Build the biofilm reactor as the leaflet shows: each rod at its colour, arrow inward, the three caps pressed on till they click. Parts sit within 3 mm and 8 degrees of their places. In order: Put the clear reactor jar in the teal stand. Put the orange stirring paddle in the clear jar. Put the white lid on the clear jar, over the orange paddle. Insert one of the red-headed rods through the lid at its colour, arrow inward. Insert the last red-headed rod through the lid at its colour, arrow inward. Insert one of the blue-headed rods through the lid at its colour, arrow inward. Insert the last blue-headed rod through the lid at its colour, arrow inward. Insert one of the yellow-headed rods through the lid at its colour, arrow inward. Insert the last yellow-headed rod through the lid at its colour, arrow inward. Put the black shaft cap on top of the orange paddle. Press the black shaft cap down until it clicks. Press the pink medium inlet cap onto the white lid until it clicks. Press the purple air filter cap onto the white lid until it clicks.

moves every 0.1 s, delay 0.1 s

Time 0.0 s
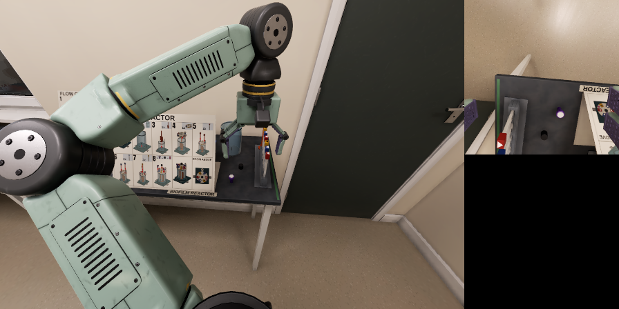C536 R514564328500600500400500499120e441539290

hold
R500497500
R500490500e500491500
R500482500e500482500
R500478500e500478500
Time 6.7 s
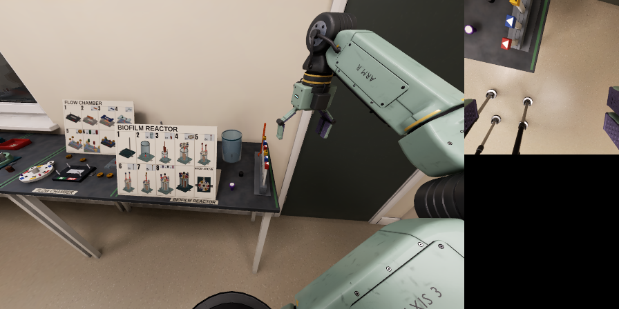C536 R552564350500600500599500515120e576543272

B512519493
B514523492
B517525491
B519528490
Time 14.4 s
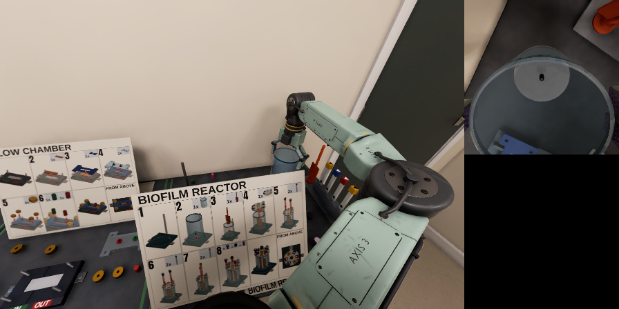C536 R558610380500600500565500424120e573559291

hold
hold
hold
hold
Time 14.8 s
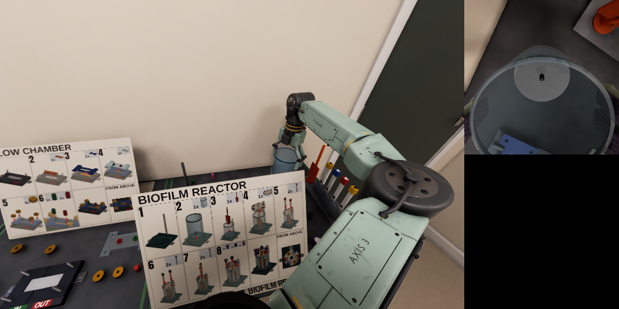C536 R558610380500600500565500424104e573559291

hold
R500501500
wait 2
R500495500
R500487500
R500474500
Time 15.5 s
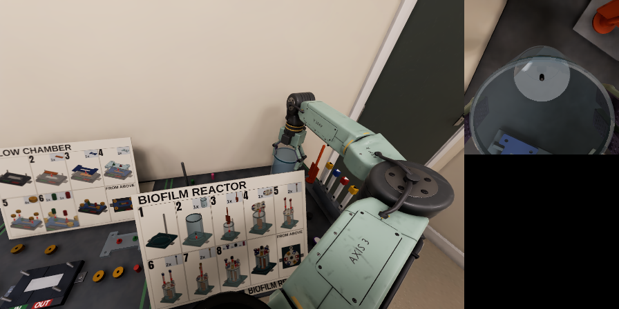C536 R558610380500600500565500424104e573559291

R500467500
R500471500
R499481500
R500491500
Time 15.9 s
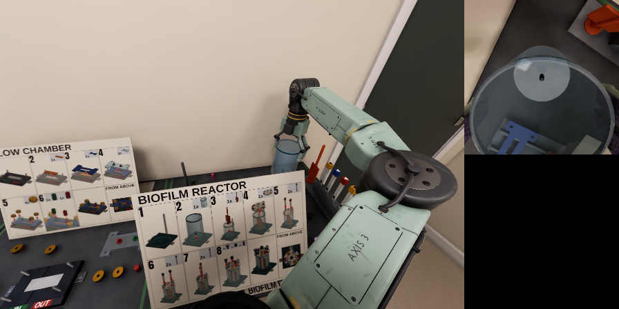C536 R558598380500600500565500424104e570554292

hold
hold
hold
R495499497
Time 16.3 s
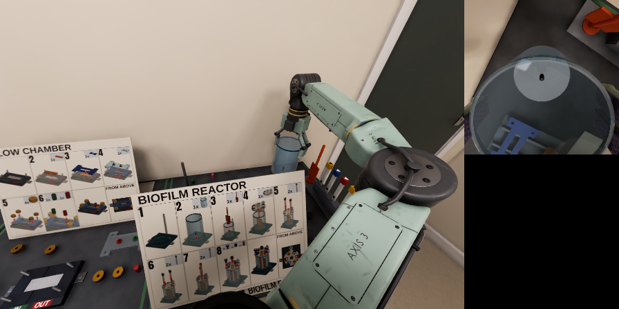C536 R558596380500600500565500424104e569553292

R487498494500499500500
R475497489500497500500
R463496484500496500500
R452495480500495500500
